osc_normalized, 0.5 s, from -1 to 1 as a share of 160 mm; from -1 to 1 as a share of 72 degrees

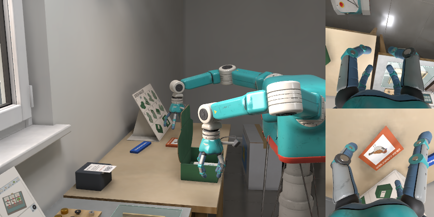R 534 -448 853, 0 0 -100, 98 -22 0, 121, tips 0 -67 123, 92 0 112, 0 68 123, -96 0 109. L 399 342 890, -1 0 -100, -71 70 1, 54, tips 0 33 123, 33 0 123, 0 -34 123, -33 0 123. Base. Camera 490 1689 1410, 6 -98 -21, -100 -5 -1

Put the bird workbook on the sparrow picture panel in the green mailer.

[0.008, 0.000, -0.507, 0.000, 0.000, 0.000, -0.74, 0.000, 0.027, 0.003, -0.003, 0.000, 0.006, 0.000, -0.039, 0.005, 0.000, 0.000, 0.000, 0.000, 0.000, 0.000, 0.000, 0.000, 0.000, 0.15, 0.000, 0.000, 0.000, 0.000, 0.000, 0.000, 0.000, 0.000, 0.000, 0.000, 0.000, 0.000, 0.000, 0.000, 0.000]
